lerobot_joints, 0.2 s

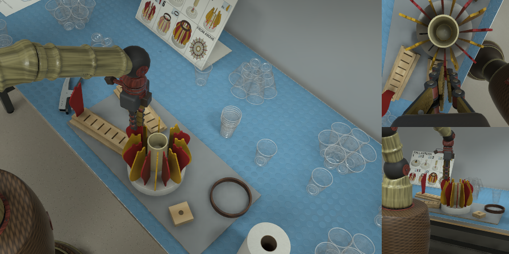R joints -10 -21 77 61 1 63 59, 540 95 1075, -1 1 -100, -75 -66 0, 3. Torso joints 276. Base. Camera 293 -598 2096, 32 49 -81, 90 -44 9
{"j1.pos": -10.1, "j2.pos": -20.7, "j3.pos": 76.9, "j4.pos": 61.0, "j5.pos": 0.8, "j6.pos": 63.2, "j7.pos": 58.7, "grip.pos": 2, "t1.pos": 276.4, "forward.pos": 0.0, "left.pos": 0.0, "turn_left.pos": 0.0}

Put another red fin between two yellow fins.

{"j1.pos": -10.1, "j2.pos": -20.7, "j3.pos": 77.2, "j4.pos": 61.2, "j5.pos": 0.8, "j6.pos": 62.7, "j7.pos": 58.7, "grip.pos": 0, "t1.pos": 276.4, "forward.pos": 0.0, "left.pos": 0.0, "turn_left.pos": 0.0}
